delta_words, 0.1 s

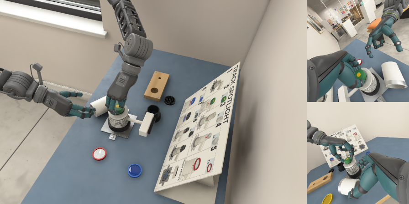R -221 694 579, 67 57 48, 59 -1 -81, 84, tips 15 -3 124, 24 96 125, 6 96 125, -10 40 66. L -99 675 555, -4 100 0, 48 3 88, 33, tips 15 -23 124, 23 -71 126, 6 -71 125, -10 -42 56. Base. Camera 788, 3 76 65, 100 -4 0

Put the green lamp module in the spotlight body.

R right 0 close 1t500500500i500500501m500499500r500500500 L right 0 close 15t500495499i500502500m500503500r500499500 B500500500
